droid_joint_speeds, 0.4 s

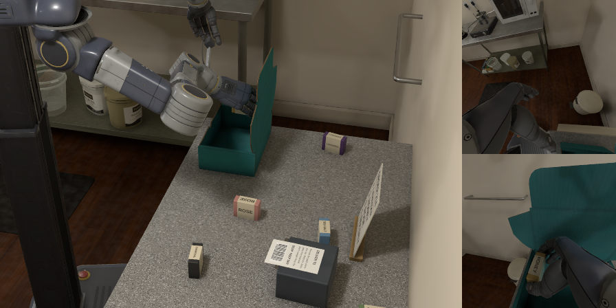R joints 18 67 -107 99 11 -67 140, 494 73 118, 23 58 -78, 93 -37 0, 59, tips 15 10 125, 21 84 125, 4 84 125, -12 78 122, -28 80 109. L joints 49 87 -83 117 70 -115 168, 420 235 239, 31 -21 -93, 13 -95 27, 96, tips 15 12 123, 21 -106 124, 4 -106 125, -13 -107 122, -28 -104 102. Torso joints 727. Base. Camera 377 -1511 1031, 4 82 -57, 100 -5 0

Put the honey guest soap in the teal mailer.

[-0.04, -0.23, -0.18, -0.29, -0.31, 0.18, 0.18, 0.53, 0.000, 0.000, 0.000, 0.000, 0.000, 0.000, 0.000, 0.000, 0.000, 0.000, 0.000, 0.000, 0.000, 0.000, 0.000, 0.00, 0.00, 0.00, 0.00, 0.00, 0.00, 0.00, 0.00, 0.000, 0.000, 0.000, 0.000, 0.000, 0.000, 0.000, 0.000, 0.000, 0.000, 0.000, 0.000, 0.000, 0.000, 0.000, 0.000, 0.000, 0.000, 0.000]
